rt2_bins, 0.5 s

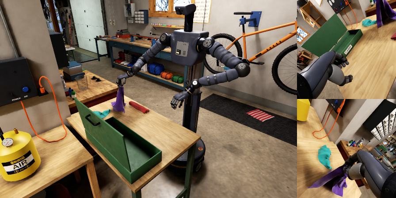R 556 -336 276, 17 -18 -97, 65 -72 25, 0, tips 16 46 121, 20 60 126, 4 57 125, -13 52 122, -27 54 109. L 422 213 237, 11 -10 -99, -88 46 -14, 36, tips 14 -21 125, 21 -72 125, 4 -73 125, -13 -73 121, -27 -75 109. Base. Camera 1371 953 926, -59 -66 -46, -74 68 -2

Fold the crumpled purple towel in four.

0 127 163 179 108 108 178 255 128 128 128 128 128 128 128 128 128 128 128 128 128 128 128 128 128 128 128 128 128 158 128 128 128 128 128 128 128 128 128 128 128 128 128 128 128 128 128 128
